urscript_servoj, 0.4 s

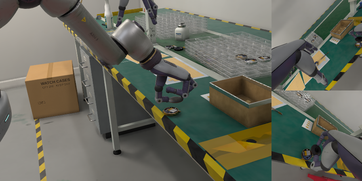R joints -21 60 92 -100 26 103, 658 22 793, 1 0 -100, 100 7 1, 13, tips 17 25 115, 26 78 114, 5 32 82, -11 28 72. L joints -4 19 104 -46 26 33, 576 296 994, 0 0 -100, -100 0 0, 106, tips 17 12 136, 28 -115 137, 6 -116 138, -18 -116 134. Camera 522 -834 1190, 2 93 -37, 99 -6 -9
servoj([-0.3594, 1.0399, 1.6106, -1.7409, 0.4506, 1.7985]) # right
rq_move(223) # right
set_thumb([0.017, 0.025, 0.115]) # right
set_index([0.026, 0.078, 0.114]) # right
set_middle([0.005, 0.032, 0.082]) # right
set_ring([-0.011, 0.028, 0.072]) # right
servoj([-0.0659, 0.3364, 1.8169, -0.7951, 0.4536, 0.5800]) # left
rq_move(0) # left
set_thumb([0.017, 0.012, 0.136]) # left
set_index([0.028, -0.115, 0.137]) # left
set_middle([0.006, -0.116, 0.138]) # left
set_ring([-0.018, -0.116, 0.134]) # left

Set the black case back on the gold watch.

servoj([-0.3868, 1.0411, 1.6393, -1.7593, 0.4640, 1.8353]) # right
rq_move(254) # right
set_thumb([0.018, 0.029, 0.114]) # right
set_index([0.026, 0.074, 0.112]) # right
servoj([-0.0656, 0.3359, 1.8177, -0.7962, 0.4526, 0.5809]) # left
